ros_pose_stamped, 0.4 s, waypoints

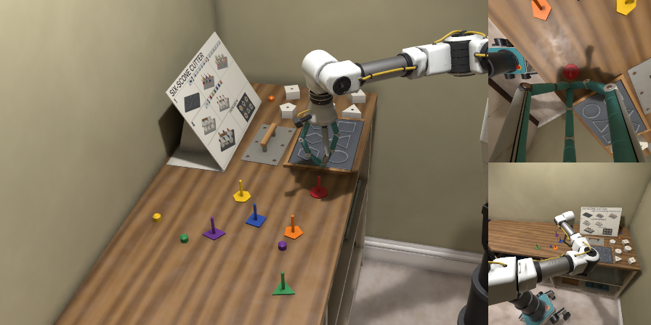R 550 19 104, -1 -1 -100, 87 -50 0, 2, tips 0 -9 196, 6 3 195, -6 3 195. Base. Camera -402 911 1074, 67 -45 -59, -60 -80 -7
pose: {position: {x: 0.5495, y: 0.0192, z: 0.1037}, orientation: {x: 0.865, y: 0.502, z: -0.006, w: 0.001}}
gripper: {position: 0.0019}
thumb: {thumb_x: 0.0000, thumb_y: -0.0087, thumb_z: 0.1957}
index: {index_x: 0.0060, index_y: 0.0033, index_z: 0.1946}
middle: {middle_x: -0.0056, middle_y: 0.0031, middle_z: 0.1946}
base: {forward: 0.0000, left: 0.0000, turn_left: 0.000}

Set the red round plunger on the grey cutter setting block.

pose: {position: {x: 0.5523, y: 0.0253, z: 0.0866}, orientation: {x: 0.865, y: 0.502, z: -0.002, w: 0.001}}
gripper: {position: 0.0234}
thumb: {thumb_x: 0.0000, thumb_y: -0.0177, thumb_z: 0.1997}
index: {index_x: 0.0160, index_y: 0.0093, index_z: 0.1996}
middle: {middle_x: -0.0157, middle_y: 0.0091, middle_z: 0.1996}
base: {forward: 0.0000, left: -0.0001, turn_left: 0.000}
